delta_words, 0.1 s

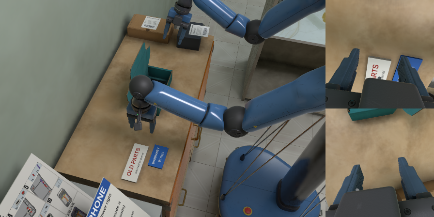R 48 904 1063, -27 93 -26, -94 -19 29, 60. L -69 959 640, -2 100 2, 96 3 -28, 66. Base. Camera 1040, 0 80 60, 100 -1 0

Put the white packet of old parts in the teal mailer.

R right 0 L left 12 down 9 near 53 tipnear 1 tipright 1 B500500500
